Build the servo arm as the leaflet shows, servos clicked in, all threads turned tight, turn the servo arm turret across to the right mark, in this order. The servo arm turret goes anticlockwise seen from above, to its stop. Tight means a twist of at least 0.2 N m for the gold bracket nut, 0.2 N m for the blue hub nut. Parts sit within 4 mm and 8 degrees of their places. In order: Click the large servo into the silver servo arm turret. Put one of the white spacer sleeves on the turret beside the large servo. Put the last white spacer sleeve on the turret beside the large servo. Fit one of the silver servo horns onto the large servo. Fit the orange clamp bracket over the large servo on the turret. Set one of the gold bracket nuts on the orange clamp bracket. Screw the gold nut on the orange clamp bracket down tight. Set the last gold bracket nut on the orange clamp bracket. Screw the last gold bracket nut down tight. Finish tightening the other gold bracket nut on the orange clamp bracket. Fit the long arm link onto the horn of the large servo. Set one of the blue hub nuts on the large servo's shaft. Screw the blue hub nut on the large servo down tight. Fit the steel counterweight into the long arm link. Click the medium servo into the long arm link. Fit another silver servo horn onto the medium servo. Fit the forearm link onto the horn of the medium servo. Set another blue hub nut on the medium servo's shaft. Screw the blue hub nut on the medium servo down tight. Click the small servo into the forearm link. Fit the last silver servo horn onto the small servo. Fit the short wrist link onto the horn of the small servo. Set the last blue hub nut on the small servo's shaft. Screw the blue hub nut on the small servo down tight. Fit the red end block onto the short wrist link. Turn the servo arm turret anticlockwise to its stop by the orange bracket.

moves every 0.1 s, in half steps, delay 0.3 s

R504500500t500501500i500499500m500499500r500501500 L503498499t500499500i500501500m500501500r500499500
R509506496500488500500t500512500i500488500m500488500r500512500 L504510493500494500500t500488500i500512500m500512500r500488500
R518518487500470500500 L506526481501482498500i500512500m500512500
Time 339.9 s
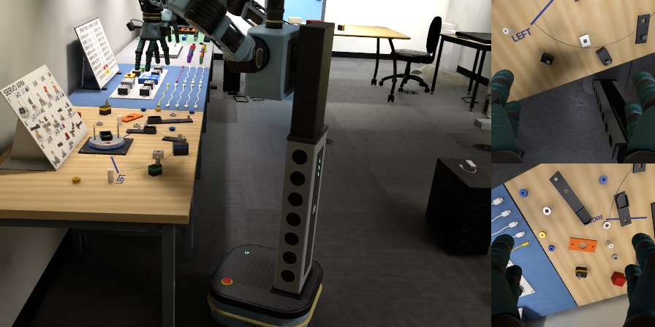C522 R424580782500600500465500406112t519434631i519566631m481566631r481434631e498538800 L429580663500600500535500594112t519566631i519434631m481434631r481566631e475533602

R531534472500444500500t500511499i500489499m500489499r500511499 L512550461500466496500t500489500i500511500m500511500r500489500
R545552459500420500500t500511499i500490499m500490499r500510499 L514572441502450492500t500489500i500511500m500511500r500489500
R556564448500402500500t500512500i500489500m500489500r500511500 L518590430503440490500t500489500i500511500m500511500r500489500
R560570444500390500500t500513500i500488500m500488500r500512500 L517600427503434490500t500489500i500511500m500511500r500489500e529594447
R562572440498386499500t500513500i500488500m500488500r500512500 L519606428501432489500t500489500i500511500m500511500r500489500e551540464
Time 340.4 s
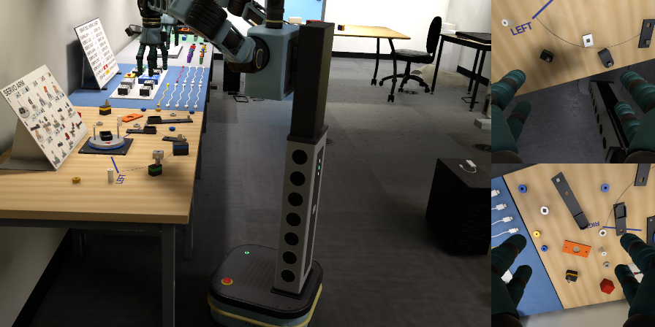C522 R427584779500600500483500401089t519448631i519553631m481553631r481447631e499539802 L430585659501600500524499597090t519553631i519446631m481446631r481554631e476536600

R564576441498380499500t500511500i500488500m500488500r500512500 L521608425500430488500t500496500i500510500m500510500r500490500
R568578442498378499500t500505500i500490500m500490500r500510500 L524610418500426488500t500496500i500504500m500504500r500496500
R571578441500376500500t500503500i500495500m500495500r500505500 L525610413501424489500t500497500i500504500m500504500r500496500
R568580437500376500500t500502500e498530512 L520608413500424491500t500494499i500507499m500507499r500493499
R567580436500374500500t500507499i500492499m500492499r500508499 L519604415500428491500t500498500i500502500m500502500r500498500
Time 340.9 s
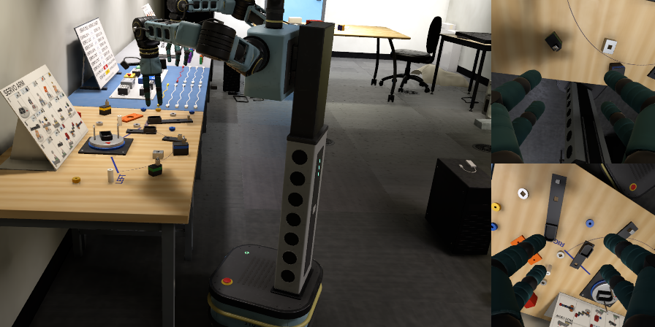C522 R437597768500600501551501414056t519466631i519538631m481538631r481462631e503544810 L432604645508600505482497598061t519538631i519461632m481461632r481539632e484549590

R567580436501374498500t500502500i500496500m500496500r500504500 L516594424500436491500
R568580437499374497500t500499500i500499500m500499500r500501500 L515576440501448494500
R570580438499376497500i500502500m500502500r500498500 L511552458500464496500t500501500i500499500m500499500r500501500
R570580438498376499500 L508528477498480499500
R569578440498378499500e475532484
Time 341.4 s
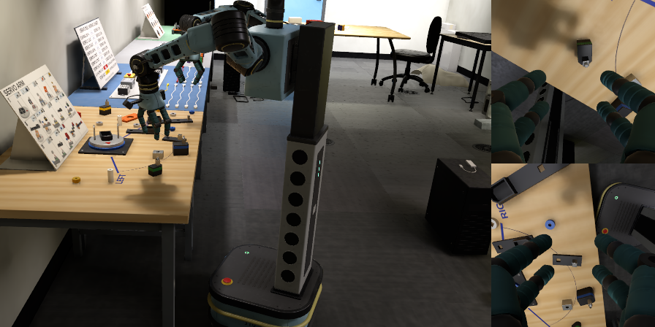C522 R452615754499600501600501494041t519472631i519529631m481529631r481471631e502550812 L436628627512599512433499574053t519534631i519465631m481465631r481535631e493542590

R567576441498380499500
R558568447500392500500
R549556456500410500500
R535540469497436501500 L504498502500500500500
R523522483497464501500
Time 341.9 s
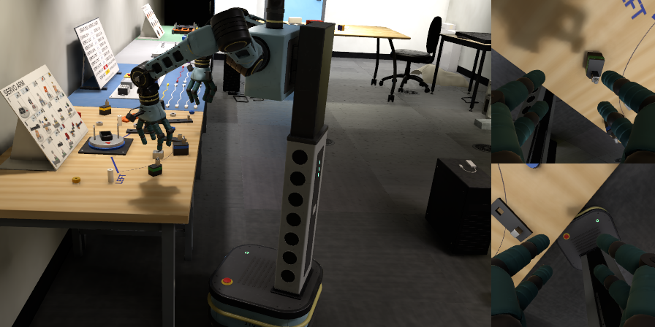C522 R465631742500600501569499572045t519469631i519531631m481531631r481469631e497558810 L437634623511598513424500565054t519535631i519465631m481465631r481535631e493542591

hold
R505502498
L502498501
R502500501500500500500
hold
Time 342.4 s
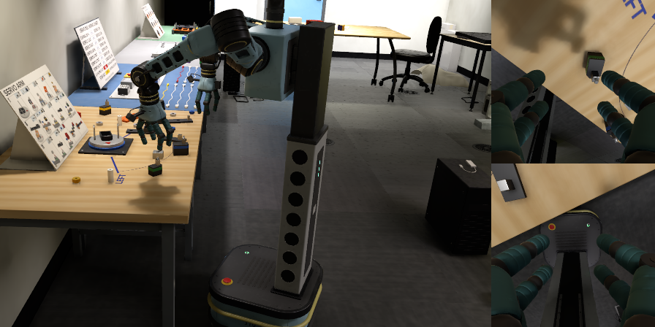C522 R471638737500600500539500592045t519469631i519531631m481531631r481469631e494562807 L437633623511598513424500565054t519535631i519465631m481465631r481535631e493542591

hold
R504498502 L504498502
R505498503 L505496503
hold
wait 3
B500500502
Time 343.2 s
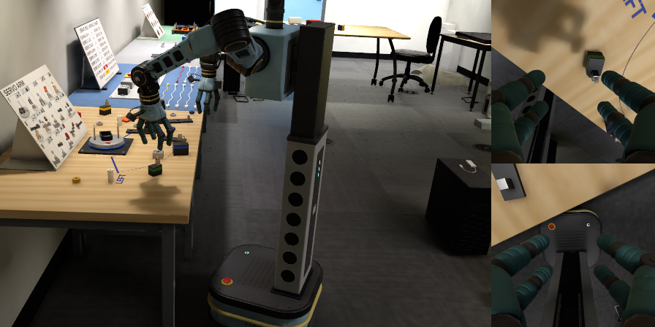C522 R471638737500600500539500592045t519469631i519531631m481531631r481469631e494562807 L437633623511598513424500565054t519535631i519465631m481465631r481535631e493542591

B502500511
B504501524
B506502537
R500500500 B507502548
B508502559
B510503567
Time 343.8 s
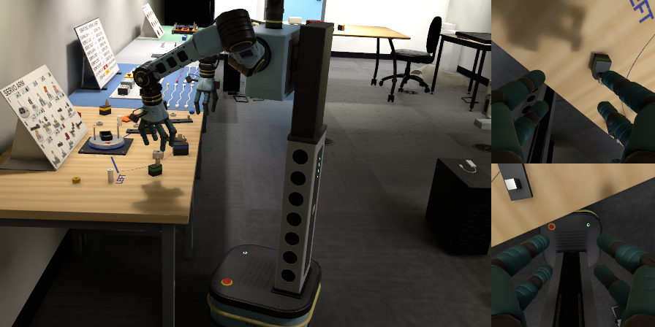C522 R469638734500600500534501594045t519469631i519531631m481531631r481469631e490562806 L440633619511598514421500561054t519535631i519465631m481465631r481535631e496542589

L504498502 B511504573
B511504577
B511503579
B512503578
B511503574
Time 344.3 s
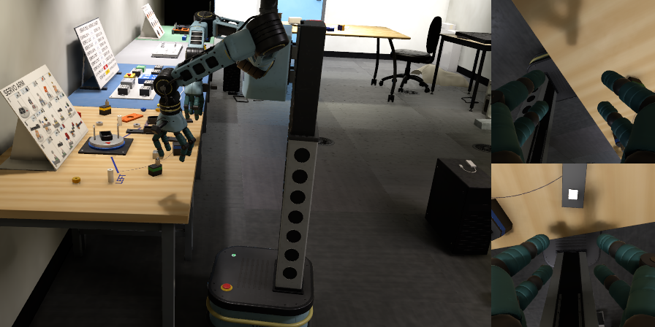C522 R458638716500600500512500599045t519469631i519531631m481531631r481469631e463562792 L457633598507598516409500542054t519535631i519465631m481465631r481535631e517541582

B510503567
B509503559
B507502549
B505502537
B504501524
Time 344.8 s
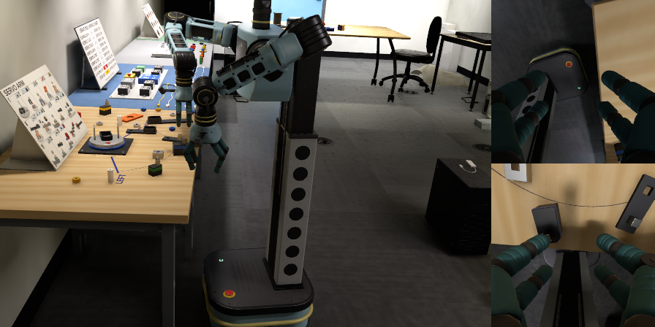C522 R451638693500600500485500599045t519469631i519531631m481531631r481469631e436562768 L481633579503598517401500516054t519535631i519465631m481465631r481535631e544541580

B502500511
hold
hold
hold
hold
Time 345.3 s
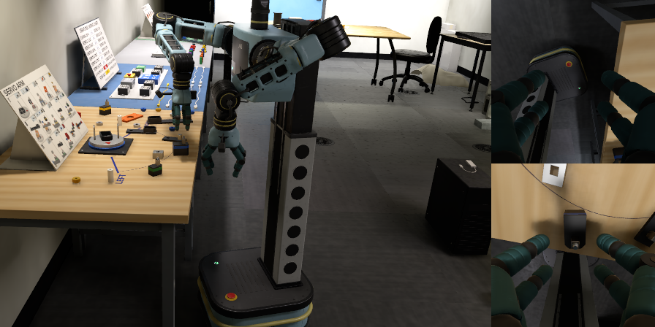C522 R450638685500600500475500597045t519469631i519531631m481531631r481469631e426562755 L492633574501598518400500506054t519535631i519465631m481465631r481535631e556541581

hold
hold
hold
R502518501
R503536499500498500500
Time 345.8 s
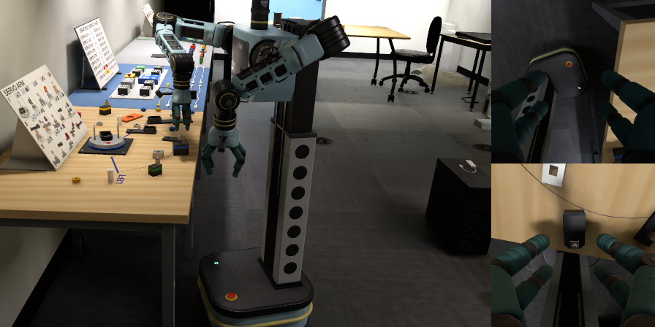C522 R450638685500600500476500597045t519469631i519531631m481531631r481469631e426562755 L492633574501598517400500506054t519535631i519465631m481465631r481535631e556542581

R504550497
R504552497
R503538499
hold
hold
hold
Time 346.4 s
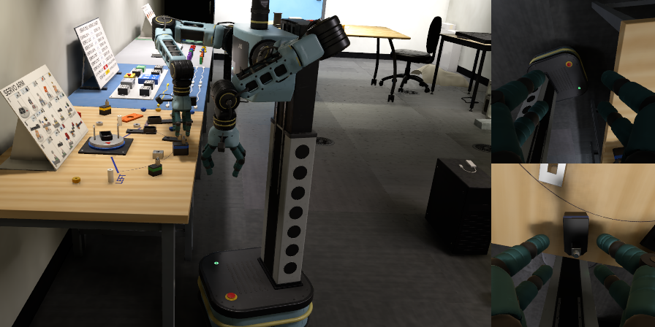C522 R451645684500600500475500597045t519469631i519531631m481531631r481469631e426565753 L491633574501598517400500506054t519535631i519465631m481465631r481535631e556542581

hold
R503512506
R505524512500502500500
R505538512
R502546508
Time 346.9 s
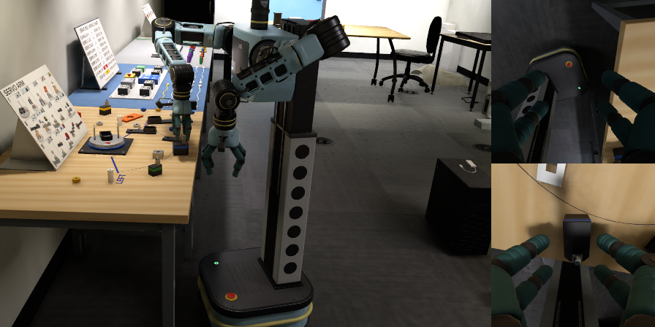C522 R451647684500600500475500597045t519469631i519531631m481531631r481469631e426567752 L492633574501598517400500506054t519535631i519465631m481465631r481535631e556542581

R502546505
R501540503
R501526503
hold
hold
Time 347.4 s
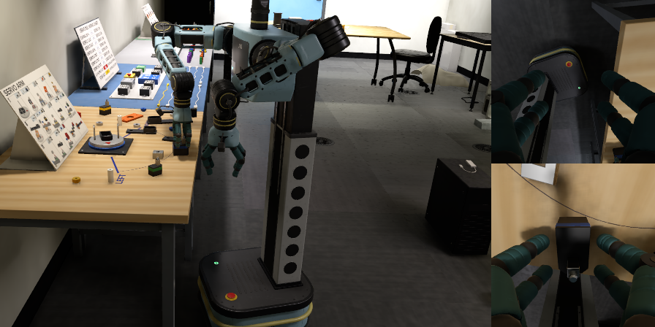C522 R451655685500600500476500597045t519469631i519531631m481531631r481469631e426571752 L491633574501598517400500506054t519535631i519465631m481465631r481535631e556542581

hold
hold
Rt500511500i500488500m500488500r500512500
Rt500512500
R502500501t500508500i500492500m500492500r500508500
Rt500505498i500490497m500491497r500509497
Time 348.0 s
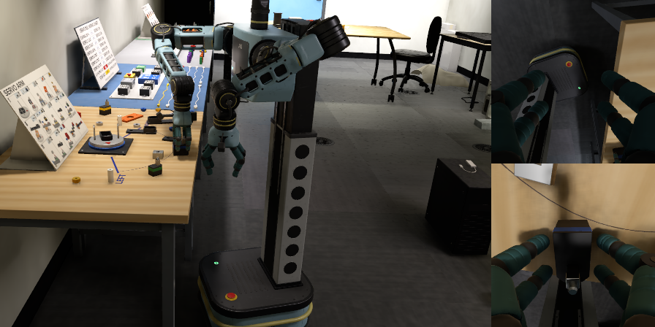C522 R451658685500600500476500597045t519470631i519530631m481530631r481470631e426572751 L492633574501598517400500506054t519535631i519465631m481465631r481535631e556542581

R502500501t500514494i500476490m500476490r500523490
Rt500523489i500464481m500464481r500535482
R498486499t500520491i500468484m500468484r500531484
R495466497500504500500t500514495i500475489m500476490r500523490
R476446482500514500500
R449432461500528500500
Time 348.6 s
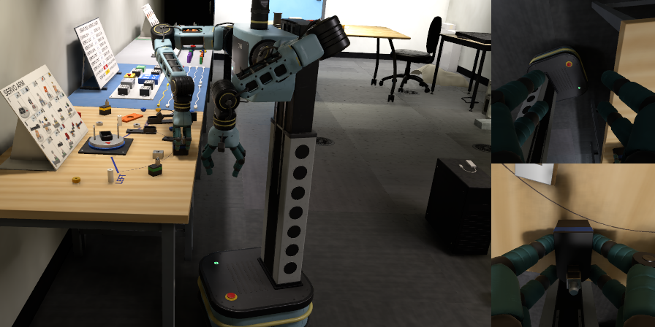C522 R451658685500600500476500597028t519479630i519522631m481522630r481479630e426573751 L491633574501598517400500506054t519535631i519465631m481465631r481535631e556542581

R416436441499546502500t500517494i500471487m500472488r500527488
R390450431499562502500t500519493i500468485m500469485r500530486e501482464
R369466435499574502500t500522491i500465482m500466482r500533483
R357476449499582502500
R349480472499588502500
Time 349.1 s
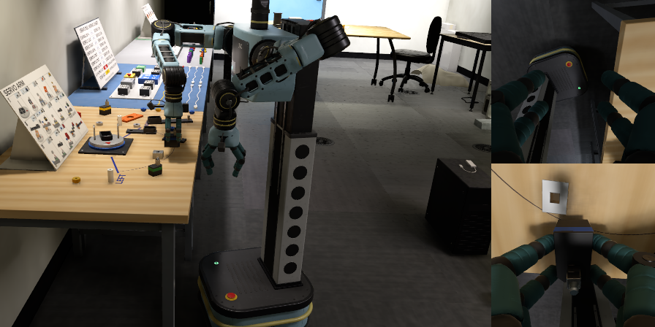C522 R444649680500600500488500599028t519478630i519522631m481522631r481478630e426569750 L492633574501598517400500506054t519535631i519465631m481465631r481535631e556542581

R347482501499590502500
R349482531499592502500
R356484560498590504500
R366484582498584504500
R379486596498578504500
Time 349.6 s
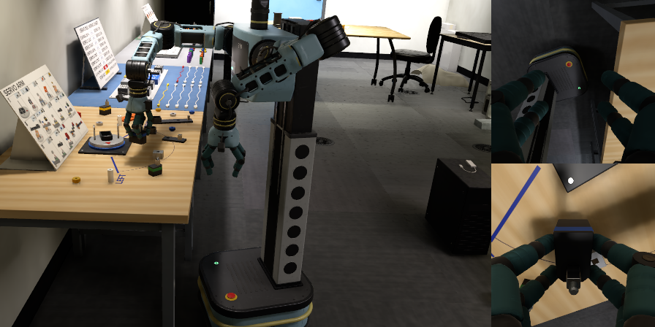C522 R412643670501600501549499587028t519479630i519522631m481521630r481479630e426568743 L491633574501598517400500506054t519535631i519465631m481465631r481535631e556541581

R400490596499566502500
R422498585501552503500
R449502564502534501500
R473502538
R490500518
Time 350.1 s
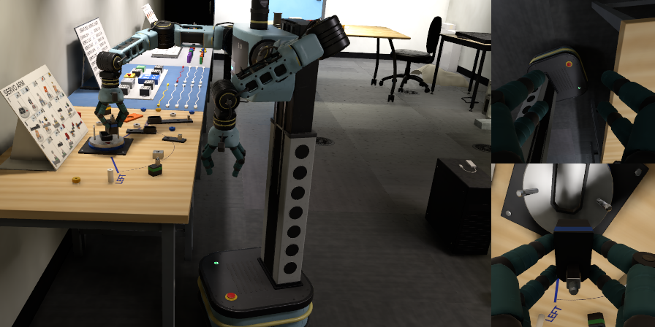C522 R388640685500600500586500551028t519479630i519522631m481521630r481479630e426569750 L491633574501598517400500506054t519535631i519465631m481465631r481535631e556541581

hold
hold
R503498504499500502500
hold
hold
hold
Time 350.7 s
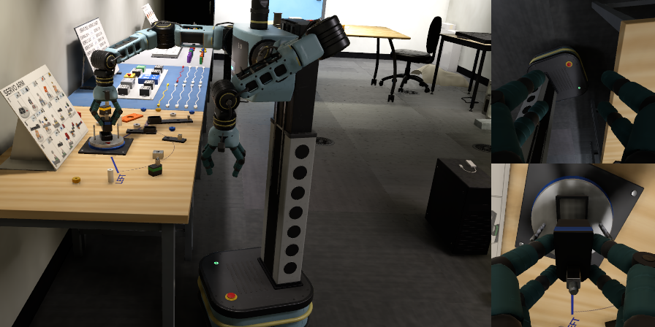C522 R382641692500600500593500538028t519479630i519522631m481521630r481479630e426569753 L492633574501598517400500506054t519535631i519465631m481465631r481535631e556541581

R495506513501502498500
R488516526499502497500
R486522529
R489524524499500497500
hold
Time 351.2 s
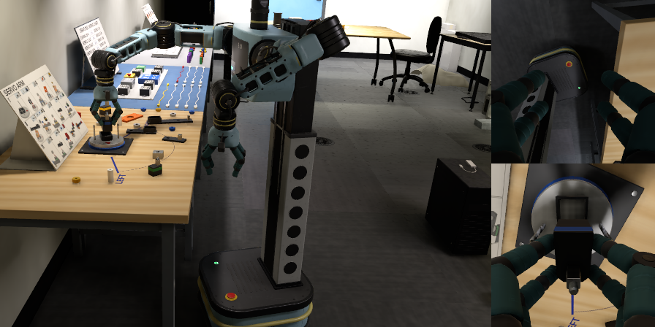C522 R382641693499600500593500538028t519479630i519522631m481521630r481479630e426569754 L491633574501598517400500506054t519535631i519465631m481465631r481535631e556541581

R499508506
hold
hold
hold
R503500504t499521492i501465481m501467483r501533483
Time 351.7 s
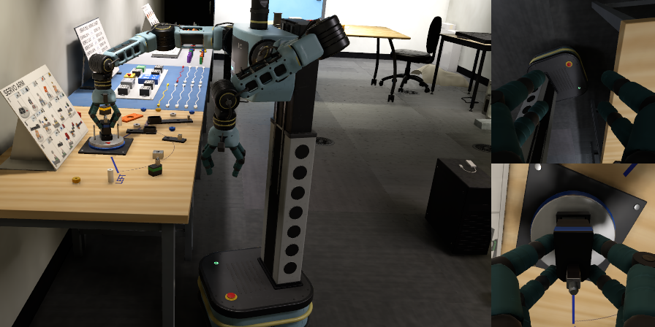C522 R379645697501600500593499537028t519479630i519522631m481521630r481479630e426572755 L491633574501598517400500506054t519535631i519465631m481465631r481535631e556541581

R502502505
R502508505
R503516504
R503514504
hold
hold
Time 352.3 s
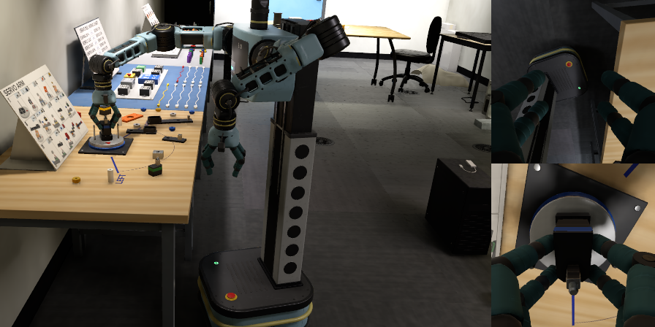C522 R379646697501600500593499537027t519478630i519522630m481521630r481479630e426572755 L491633574501598517400500506054t519535631i519465631m481465631r481535631e556541581

hold
R501506503
R501514503
R501518503
R501518503
hold
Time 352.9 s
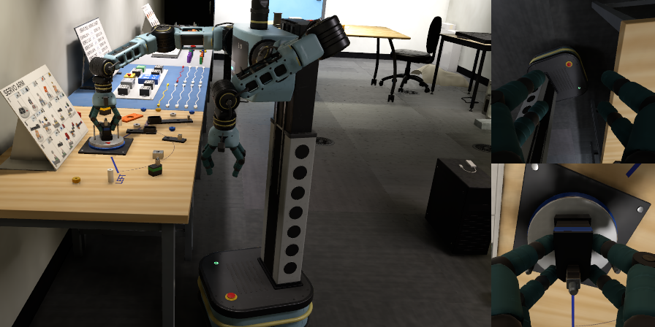C522 R379648697501600500593499537027t518478630i519522630m481521630r481479630e426573755 L491633574501598517400500506054t519535631i519465631m481465631r481535631e556541581

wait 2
Rt500516494i501473487m501474488r501526488
Rt500506498i500490497m500491497r500509497
Rt500499500i500501500m500501500r500499500
Rt500497500i500503500m500503500r500497500
Rt500496500i500504500m500504500r500496500
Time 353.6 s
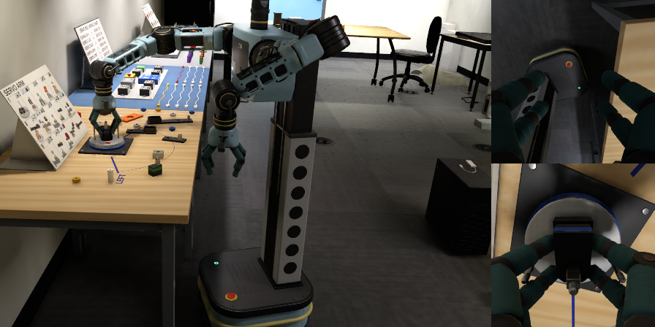C522 R379651697501600500593499537027t518478630i519522630m481521630r481479630e426575754 L492633574501598517400500506054t519535631i519465631m481465631r481535631e556541581

hold
Rt500499500
hold
R504494502
R504480502
R501460503
R501444503t500499500i500501500m500501500r500499500
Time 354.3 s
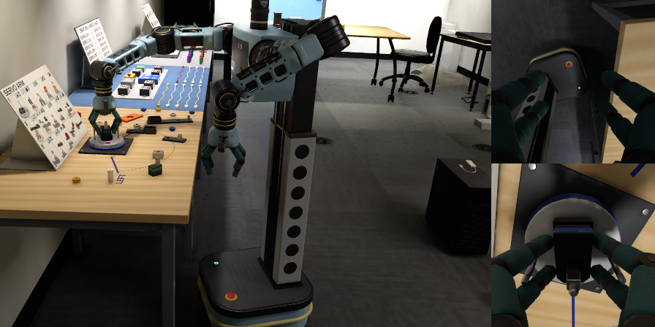C522 R379651697501600500593499537037t519474630i519527631m481526630r481474630e426575754 L491633574501598517400500506054t519535631i519465631m481465631r481535631e556541581

R501438503t500498500m500502500
R504452502t500498501i500501500r500498500
Ri500501500
R501490503t500499501r500499501
Rm500501501r500499501
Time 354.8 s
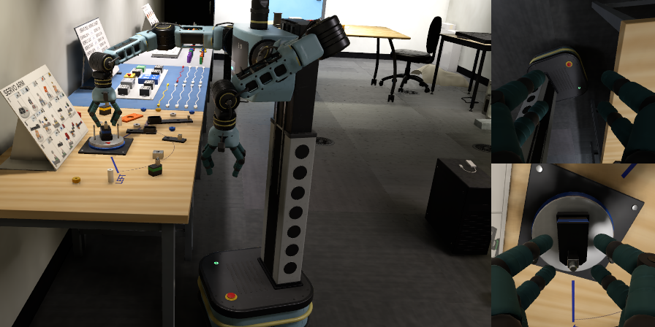C522 R379643697501600500593499537039t519473630i519528631m481527630r481473630e426571755 L491633574501598517400500506054t519535631i519465631m481465631r481535631e556541581

hold
hold
R503484520499502502500t500505500i500496501m500495500r500505500e501484514
R502472542497506501500
R500478580496510500500t500505500i500495500m500495500r500505500
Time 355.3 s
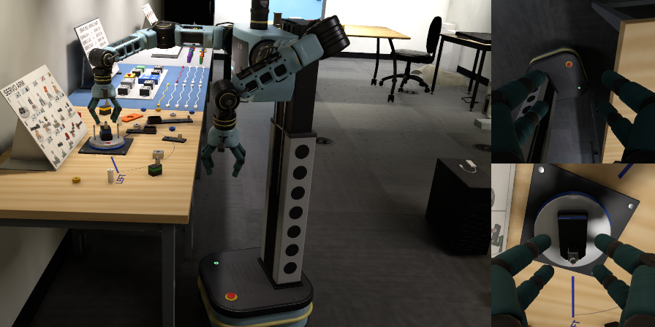C522 R379640697501600500593499537041t519471631i519528631m481529631r481471631e426570756 L491633574501598517400500506054t519535631i519465631m481465631r481535631e556541581

R500494614496514498500t500505499i500492498m500491498r500509498
R500512639495518497500t500501500i500499500m500499500r500501500
R501524653494518499500m500501500
R500530659494520499500i500502501m500502501r500498501
R500532659494520499500r500499500
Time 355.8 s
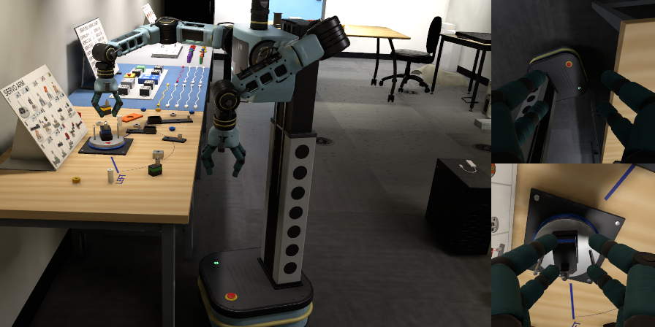C522 R379638710501600498595500532027t519478631i519521630m481521631r481479631e427567766 L492633574501598518400500506054t519535631i519465631m481465631r481535631e556542582

R500532655496520498500
R500530646496518498500
R503526625496516498500
R501520598497512501500
R501512560
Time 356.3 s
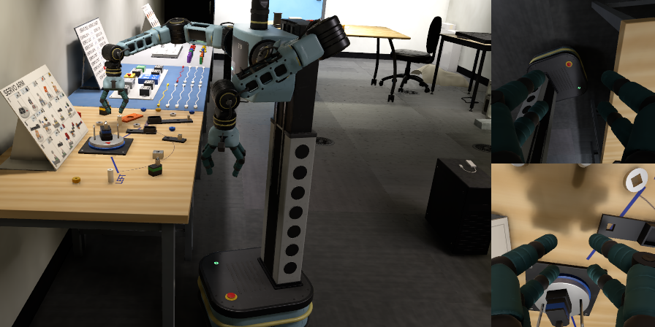C522 R378644741501600493598500518030t519477631i519523631m481523631r481477631e437569788 L492633574501598517400500506054t519535631i519465631m481465631r481535631e556542582

hold
R501500510
hold
hold
hold
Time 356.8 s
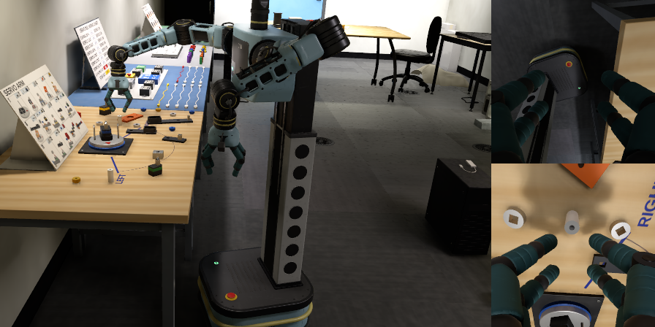C522 R378647757500600492599501512030t519477631i519523631m481523631r481477631e443571796 L491633574501598517400500506054t519535631i519465631m481465631r481535631e556542581

hold
hold
R501498498
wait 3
R503512499e494498494
R503526499
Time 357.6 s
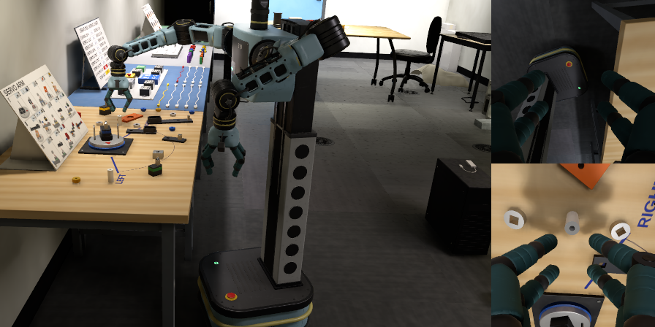C522 R378647757500600492599501512030t519477631i519523631m481523631r481477631e443571796 L491633574501598517400500506054t519535631i519465631m481465631r481535631e556542581

R501538498498500499500
R501544498
R500540500
R502536501
R502522501
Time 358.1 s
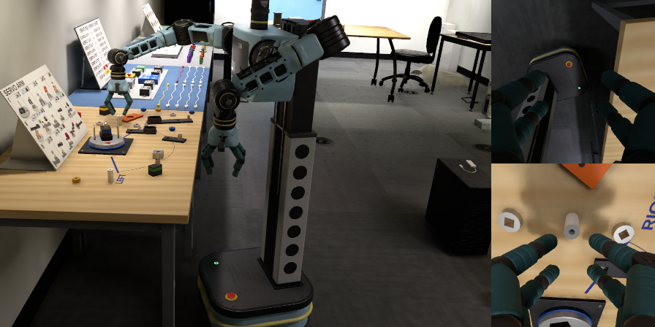C522 R378651756501600492599500512030t519477631i519523631m481523631r481477631e442572795 L491633574501598517400500506054t519535631i519465631m481465631r481535631e556542581

hold
hold
hold
Rt500506500i500493500m500493500r500506500
Rt500512500i500488500m500488500r500512500
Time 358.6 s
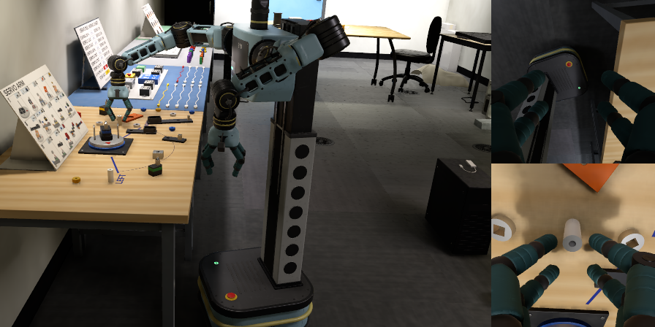C522 R378657756501600491599500512030t519477631i519523631m481523631r481477631e441574794 L491633574501598517400500506054t519535631i519465631m481465631r481535631e556542581

Rt500504500i500496499m500496499r500504500
Rt500504498i500492497m500492497r500507498
R501500503t500506497i500488495m500489495r500510496
Rt500509497i500486495m500487495r500512495
R502496501i500488496m500491497
R503480495500498500500r500504498
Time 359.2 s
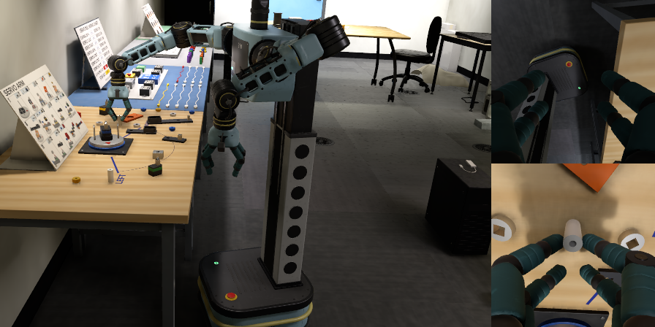C522 R378657756501600491599500512016t519484631i519516631m481515631r481485631e441574794 L491633574501598517400500506054t519535631i519465631m481465631r481535631e556542581

R506462485500492500500
R513452455500472500500
R522450421500450500500
R532450392501430498500
R537450374501420498500e464480453
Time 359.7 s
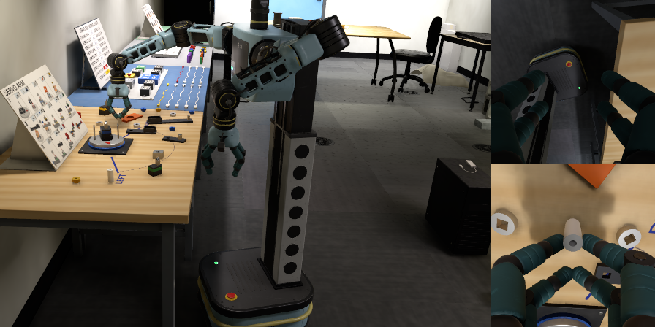C522 R378655756501600491599500513012t519486630i519514630m481506627r481493628e441573794 L491633574501598517400500506054t519535631i519465631m481465631r481535631e556542581

R538450368500414500500e463478443
R539448366500412500500
R541448367500412500500
R541448367500414500500
R538450372500416500500
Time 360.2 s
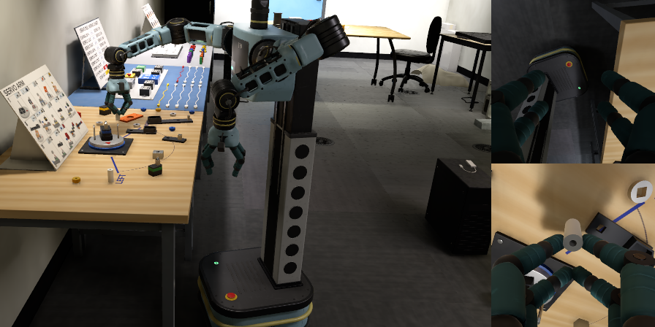C522 R385643732505600494580500560012t519486630i519514630m481506627r481493628e437570788 L491633574501598517400500506054t519535631i519465631m481465631r481535631e556541581

R536456380500422500500
R530462400498436499500
R523470424498450499500
R516480454498470499500
hold
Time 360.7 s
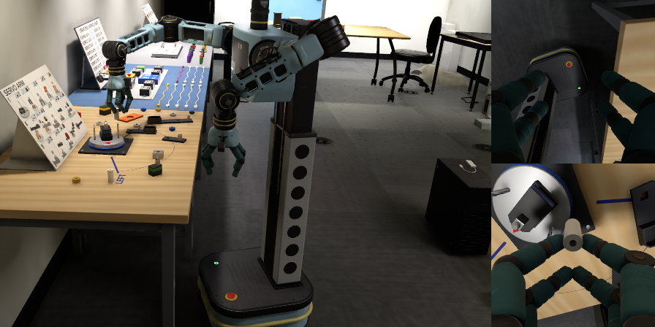C522 R392634706508600498532499595012t519486630i519514630m481506627r481493628e429566773 L491633574501598517400500506054t519535631i519465631m481465631r481535631e556542581

hold
hold
hold
hold
hold
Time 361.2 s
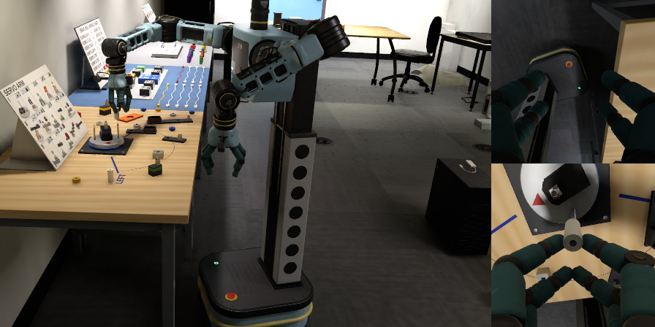C522 R394630698508600499515499599012t519486630i519514630m481506627r481493628e427565765 L491633574501598517400500506054t519535631i519465631m481465631r481535631e556542581

hold
R500500504
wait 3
R505508503501498503500
R509516505
R509522505
R506522506502498501500
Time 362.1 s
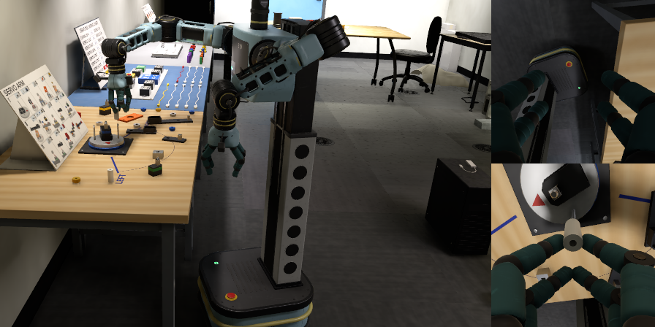C522 R394631698508600499515500599012t519486630i519514630m481506627r481493628e427565765 L491633574501598517400500506054t519535631i519465631m481465631r481535631e556542581

hold
hold
hold
hold
R502500501
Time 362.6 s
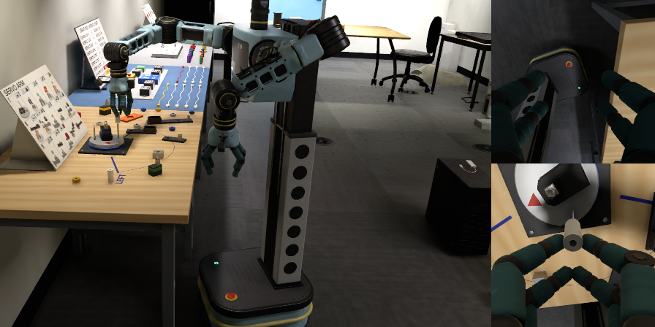C522 R395634699507600500514499599012t519486630i519514630m481506627r481493628e427566765 L492633574501598517400500506054t519535631i519465631m481465631r481535631e556542581

R502502501499502502500
R500510500
R501518503
R501516503
hold
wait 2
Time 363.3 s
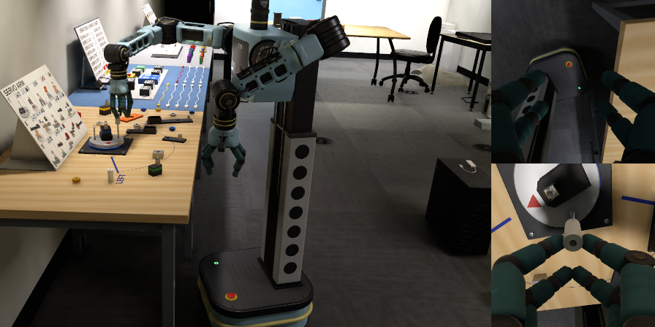C522 R395636698507600500514499599012t519486630i519514630m481506627r481493628e427567765 L492633574501598517400500506054t519535631i519465631m481465631r481535631e556542581

hold
R501512503
R501526503
R501538503
R502540501e498512492
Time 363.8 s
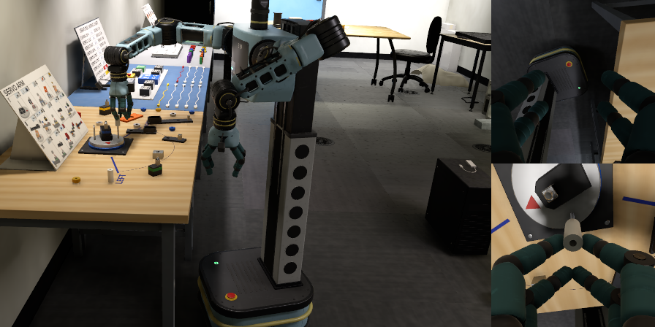C522 R395637699507600500514499599012t519486630i519514630m481506627r481493628e427568765 L491633574501598517400500506054t519535631i519465631m481465631r481535631e556542581

R501542503
R503542504
R501538503
R501530503
R501520503
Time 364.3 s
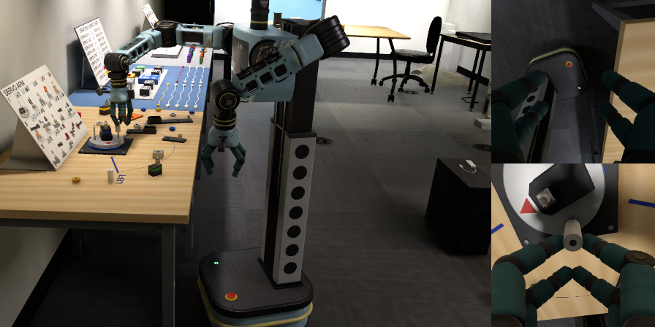C522 R395643698507600500514499599012t519486630i519514630m481506627r481493628e427570764 L491633574501598517400500506054t519535631i519465631m481465631r481535631e556541581

hold
hold
hold
Rt500503499i500494498m500498499r500502499
Rt500501500i500501500m500501500r500501500
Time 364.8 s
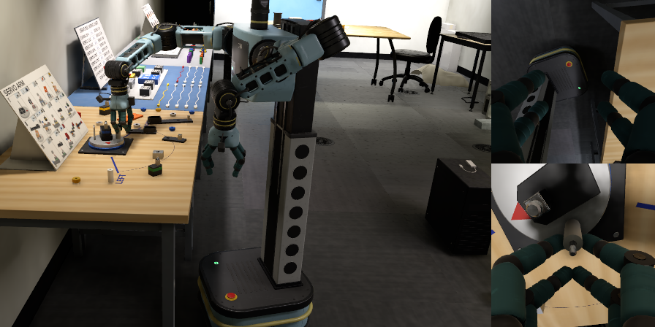C522 R395650698507600500514499599012t519486630i519514630m481506627r481493628e427572763 L492633574501598517400500506054t519535631i519465631m481465631r481535631e556541581

Rt500498500i500502500m500502500r500498500
Rt500496500i500504500m500504500r500496500
Rt500493500i500506500m500510501r500492501
Rt500494500m500511502r500490502
Rt500497500m500510502r500491502
Rm500507502r500493502
R502490501
R502474501m500503501
